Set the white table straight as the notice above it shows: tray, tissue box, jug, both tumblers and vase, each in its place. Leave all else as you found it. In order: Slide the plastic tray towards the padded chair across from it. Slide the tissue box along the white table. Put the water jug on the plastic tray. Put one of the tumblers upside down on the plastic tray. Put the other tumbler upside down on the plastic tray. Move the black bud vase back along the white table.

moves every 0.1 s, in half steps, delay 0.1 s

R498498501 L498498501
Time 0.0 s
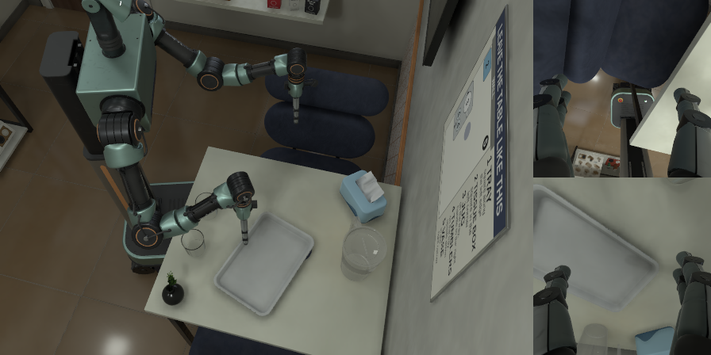C559 R473858421500600500494500600126t500425646i512574647m488574647e402827399 L519854544500600500506500400126t500575645i512426647m488426647e441814548

R502498499500504500500
R506500495500510500500t500501500i500499500m500499500
R516504488499520498500t500509500i500491500m500491500
R527508482499532498500t500512500i500488500m500488500
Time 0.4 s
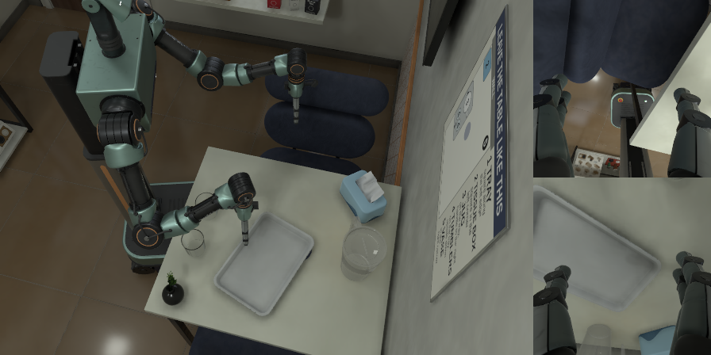C559 R475858420500600500499500600126t500426646i512573647m488573647e403826399 L519854544500600500506500400126t500575645i512426647m488426647e442814548

R537512475501544497500t500511500i500489500m500489500
R541514471501550497500t500508499i500490499m500490499
R541514466499552498500t500506500i500489500m500489500
R541514466499552498500t500506500i500489500m500489500
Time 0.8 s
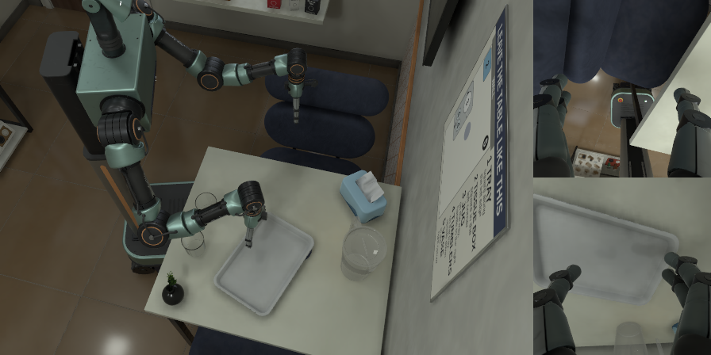C559 R483861414501600501531499595100t500440646i512557647m488557647e407826400 L519854543500600500506500400126t500575645i512426647m488426647e442814548

R541512466499554498500t500506500i500488500m500488500
R538512468499554498500t500507500i500489500m500489500
R535512467501554497500t500508500i500489500m500489500
R535514467501554497500t500508500i500488500m500488500
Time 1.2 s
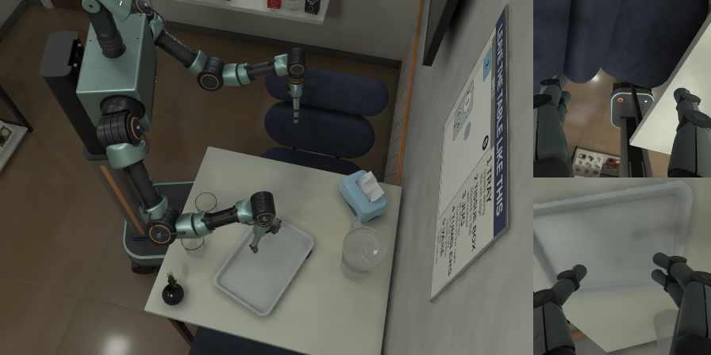C559 R492865407501600500565499576079t500447646i512544647m488544647e413825401 L519854543500600500506500400126t500575645i512426647m488426647e442814548

R534512465499554498500t500509500i500488500m500488500 L496498502
R533512468499552498500t500509500i500488500m500488500
R529512468499552498500t500509500i500495500m500495500
R527514469500554500500t500511500i500495500m500495500
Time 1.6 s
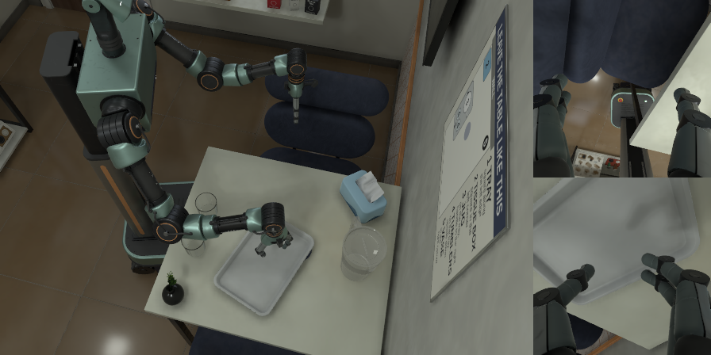C559 R500868400502600500589498545055t500458646i512530647m488530647e419823402 L519854543500600500506500400126t500575645i512426647m488426647e441814548

R527512469500552500500t500512500
R524512468500554500500t500504499i500495499m500495499
R521512470499552498500t500514496i500487497m500487497
R521514470500554500500t500504499i500497499m500497499
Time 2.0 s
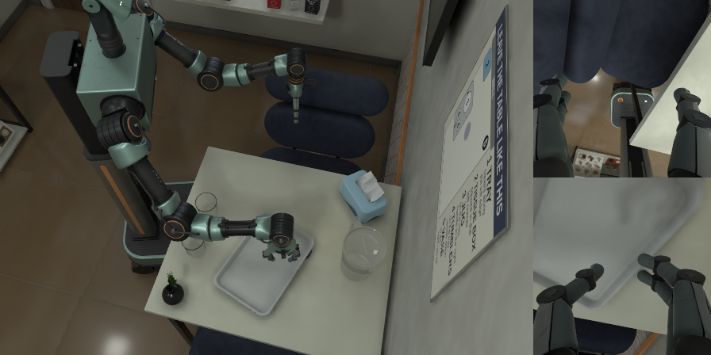C559 R506872392501600500600499502036t500470645i512524646m488524646e426820404 L519854543500600500506500400126t500575645i512426647m488426647e441814548

R520512472500552500500t500514497i500493498m500493498
R518512473500554500500t500497502i500507502m500507502
R515512477500552500500
R512512479500548500500
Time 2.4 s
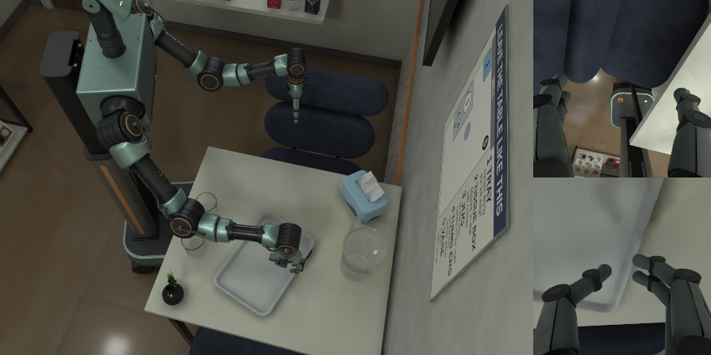C559 R510875386500600500595500468029t500476644i512522646m488522646e431817405 L519854543500600500506500400126t500575645i512426647m488426647e441814548

R507508483500538500500i500503500m500503500
R504504489500526500500
R502500495498514501500
R498498501498506501500
